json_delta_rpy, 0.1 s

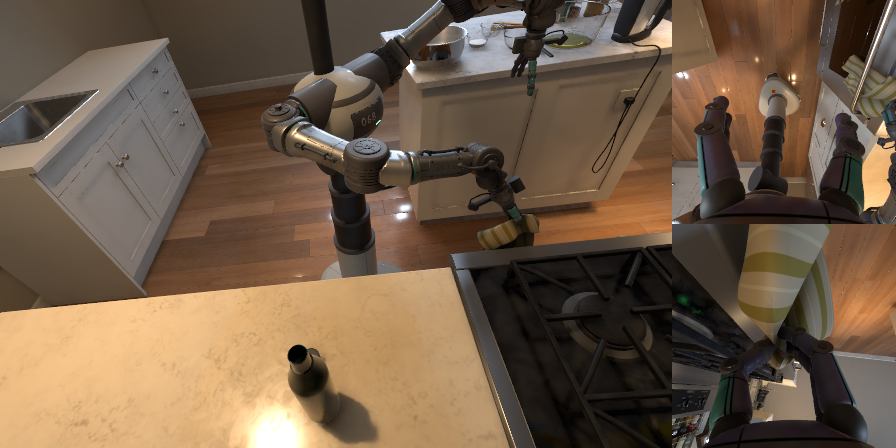R 499 19 961, 51 22 -84, -65 73 -20, 0, tips 0 -8 94, 8 -1 95, -8 1 97. L 360 269 1134, 0 0 -100, 64 -76 0, 83, tips 0 50 96, 8 -49 97, -8 -49 97. Camera 628 -570 1513, -56 44 -70, 72 68 -14

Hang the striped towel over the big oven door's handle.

{"right": {"position": {"x": -11.7, "y": 11.3, "z": -8.8}, "rotation": {"roll": 0.9, "pitch": 0.8, "yaw": 0.4}}}
